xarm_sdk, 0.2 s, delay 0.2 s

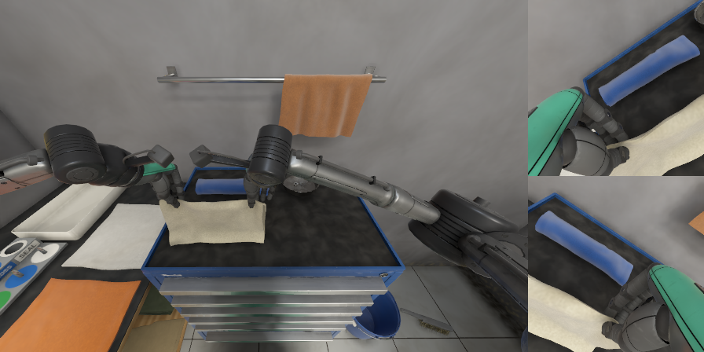R 413 30 265, 0 13 -99, 100 0 0, 2, tips 15 35 125, 21 53 126, 4 53 124, -12 53 120, -28 49 110. L 412 214 265, 0 -12 -99, -100 2 0, 2, tips 14 -35 125, 20 -52 126, 4 -52 125, -12 -52 120, -28 -49 109. Base. Head 0 36. Camera 100 0 580, 79 0 -61, 0 -100 0
right.set_servo_cartesian([412.6, 30.0, 264.6, 179.8, -7.2, 90.3])
right.set_gripper_position(21)
right.move_thumb(15.4, 35.4, 124.7)
right.move_index(20.8, 52.6, 125.5)
right.move_middle(4.1, 53.0, 124.5)
right.move_ring(-12.3, 53.3, 120.5)
right.move_little(-27.8, 49.1, 109.6)
left.set_servo_cartesian([412.0, 214.2, 265.5, -179.9, -7.2, -91.0])
left.set_gripper_position(17)
left.move_thumb(14.0, -35.1, 124.6)
left.move_index(20.4, -51.8, 125.6)
left.move_middle(4.3, -52.2, 125.4)
left.move_ring(-12.4, -51.9, 120.3)
left.move_little(-27.8, -49.2, 109.4)
base.move(0.0, 0.0, 0.0)
head.move(-0.1, 36.1)

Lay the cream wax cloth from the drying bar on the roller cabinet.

right.set_servo_cartesian([431.8, 29.5, 242.4, 180.8, -7.2, 90.2])
right.set_gripper_position(0)
right.move_thumb(17.3, 58.6, 115.4)
right.move_index(19.8, 40.0, 120.3)
right.move_middle(4.4, 47.9, 122.2)
right.move_ring(-12.1, 53.9, 120.5)
right.move_little(-27.7, 49.0, 109.6)
left.set_servo_cartesian([431.6, 214.1, 242.9, -181.2, -7.2, -90.6])
left.set_gripper_position(2)
left.move_thumb(17.5, -58.4, 115.6)
left.move_index(20.3, -39.7, 120.9)
left.move_middle(4.8, -46.2, 122.3)
left.move_ring(-12.2, -51.8, 120.8)
left.move_little(-27.7, -49.2, 109.4)
head.move(-0.2, 36.0)
